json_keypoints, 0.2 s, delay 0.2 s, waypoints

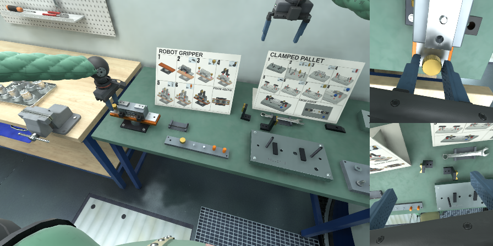R 874 -249 1249, 0 0 -100, 0 -100 0, 110. L 697 449 955, 0 -1 -100, -98 22 0, 33. Base. Head 8 49. Camera 142 14 1550, 64 10 -77, 15 -99 0
{"right": {"points": [874.1, -248.9, 1368.6, 873.9, -184.2, 1248.5, 873.9, -314.2, 1248.7]}, "left": {"points": [697.3, 449.8, 1074.9, 671.1, 454.7, 955.0, 722.4, 443.3, 954.9]}, "base": [0.0, 0.0, 0.000], "head": [0.148, 0.861]}

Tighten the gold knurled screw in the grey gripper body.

{"right": {"points": [873.6, -249.5, 1368.5, 873.5, -184.6, 1248.4, 873.5, -314.6, 1248.5]}, "left": {"points": [696.7, 449.2, 1075.2, 675.2, 433.0, 955.3, 717.5, 464.1, 955.0]}, "base": [0.0, 0.1, 0.000], "head": [0.148, 0.860]}
